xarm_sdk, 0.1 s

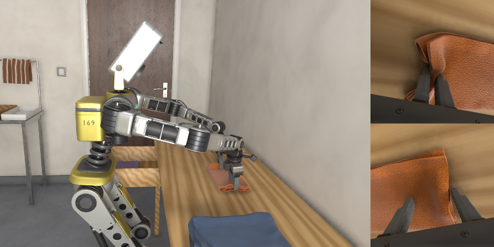R 559 -66 801, 11 18 -98, 5 -98 -17, 65. L 551 141 795, 11 -15 -98, 2 -99 16, 9. Base. Camera 171 -1209 1363, 13 96 -24, 99 -12 5
right.set_servo_cartesian([559.2, -65.6, 801.4, -169.9, -6.4, 1.8])
right.set_gripper_position(500)
left.set_servo_cartesian([550.8, 140.7, 795.3, 171.0, -6.0, 1.9])
left.set_gripper_position(73)
base.move(0.0, 0.0, 0.0)

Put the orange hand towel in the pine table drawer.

right.set_servo_cartesian([559.1, -72.3, 802.4, -169.9, -6.5, 1.8])
right.set_gripper_position(506)
left.set_servo_cartesian([550.9, 140.9, 794.3, 171.1, -5.8, 2.1])
left.set_gripper_position(39)
